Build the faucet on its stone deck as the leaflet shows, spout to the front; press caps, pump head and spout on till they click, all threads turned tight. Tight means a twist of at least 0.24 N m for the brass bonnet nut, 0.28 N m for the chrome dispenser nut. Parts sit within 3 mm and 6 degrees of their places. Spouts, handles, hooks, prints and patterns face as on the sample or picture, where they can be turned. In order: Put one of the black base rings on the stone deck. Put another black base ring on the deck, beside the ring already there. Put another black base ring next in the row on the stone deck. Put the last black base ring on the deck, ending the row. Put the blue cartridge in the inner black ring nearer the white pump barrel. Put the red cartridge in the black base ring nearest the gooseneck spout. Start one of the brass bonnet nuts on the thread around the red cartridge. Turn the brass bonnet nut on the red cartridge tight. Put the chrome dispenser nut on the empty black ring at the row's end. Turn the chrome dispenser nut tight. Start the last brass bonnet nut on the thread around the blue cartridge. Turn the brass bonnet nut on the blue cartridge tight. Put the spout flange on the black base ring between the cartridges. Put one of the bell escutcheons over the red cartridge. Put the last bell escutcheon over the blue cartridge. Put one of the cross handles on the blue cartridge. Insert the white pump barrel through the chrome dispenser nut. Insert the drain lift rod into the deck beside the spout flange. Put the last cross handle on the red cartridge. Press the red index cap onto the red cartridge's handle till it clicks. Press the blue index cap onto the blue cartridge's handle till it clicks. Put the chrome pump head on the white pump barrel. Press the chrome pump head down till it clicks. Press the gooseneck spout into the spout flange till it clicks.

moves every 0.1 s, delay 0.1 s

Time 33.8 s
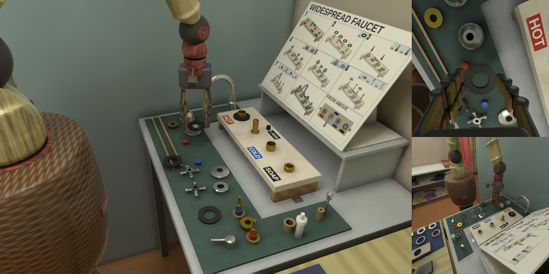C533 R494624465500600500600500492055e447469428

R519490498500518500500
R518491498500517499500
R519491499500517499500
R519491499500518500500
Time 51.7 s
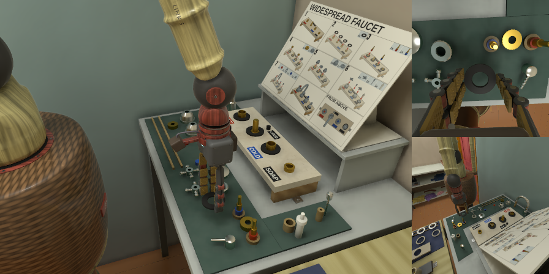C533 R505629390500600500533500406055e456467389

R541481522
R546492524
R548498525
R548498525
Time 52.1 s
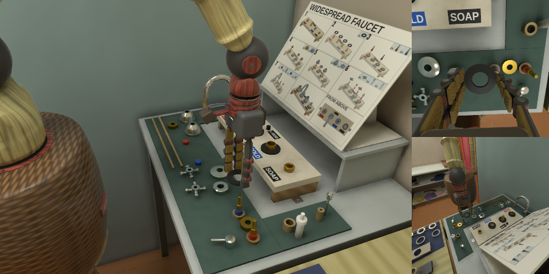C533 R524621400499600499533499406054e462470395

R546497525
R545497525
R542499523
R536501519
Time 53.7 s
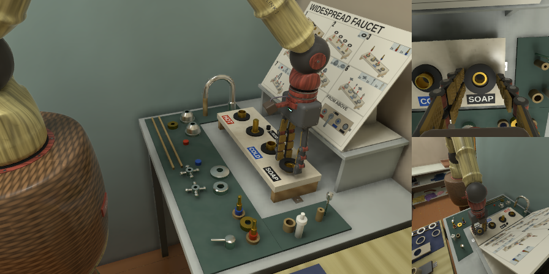C533 R554626416500600500533500406054e478485402

R499506499
R499504499
R499503499500500499500
hold
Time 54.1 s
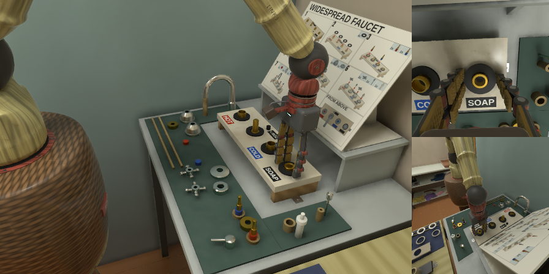C533 R554629416500600500533500406054e479487403

hold
R498500499500500500512
hold
hold
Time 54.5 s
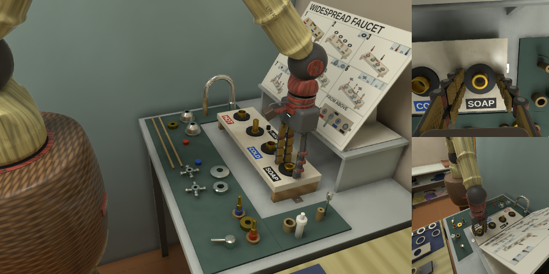C533 R554629416501600500533499406054e479487403

hold
hold
hold
R499499499
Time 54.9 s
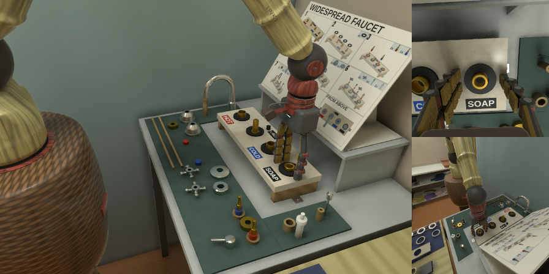C533 R554630416501600500533500406067e479487403

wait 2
R499491499
R498482498500500500461
R494476494
R486478489
R477485481
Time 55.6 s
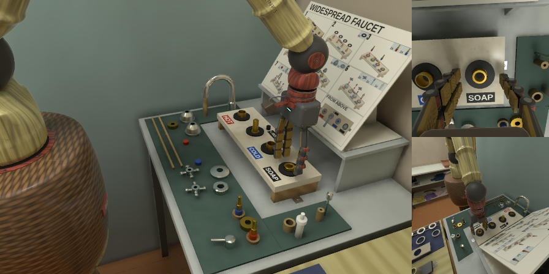C533 R552623415501600500533499406064e474480401

R468494474
R463498470
R461499468
R461499468500500501500
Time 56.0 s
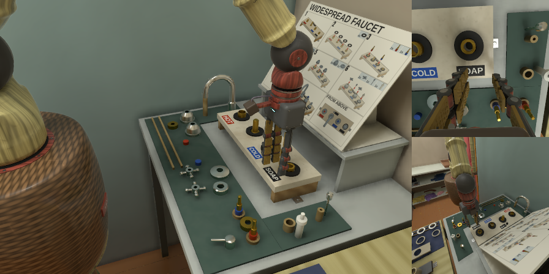C533 R541621405501600500533500406037e468475397

R461499469
R466499472
R471501477
R482505485
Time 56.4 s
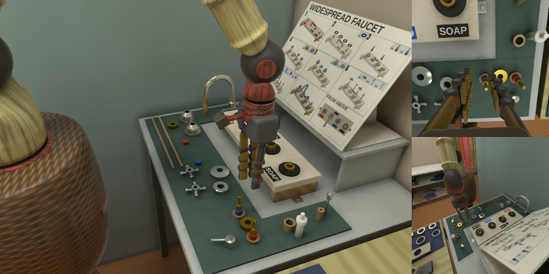C533 R523621391501600500533500406028e459468389

R490509492
R496506497
hold
hold
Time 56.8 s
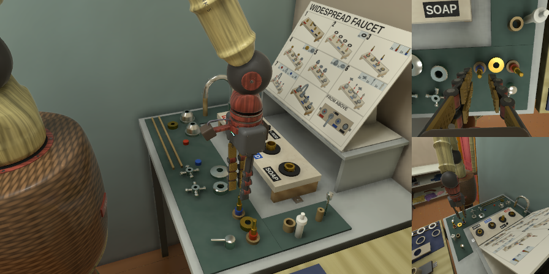C533 R519624388500600500533500406028e459469388

hold
R499506500
R499515500
R499522500
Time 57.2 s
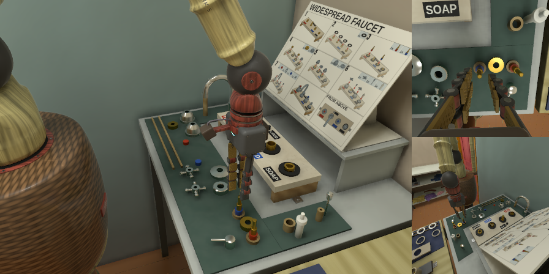C533 R519626388500600500533500406028e461471388

R499523500
R499518500
R499511500500500500481
R499505499
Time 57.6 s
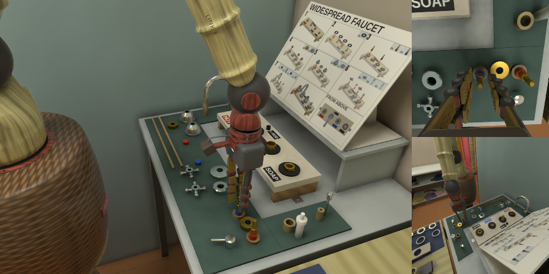C533 R519635389500600500533500406028e466475388

R498502499
hold
hold
hold
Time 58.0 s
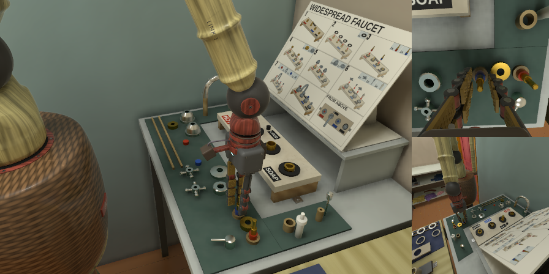C533 R519637388500600500533500406023e467477388

hold
hold
hold
R500490500500500499496
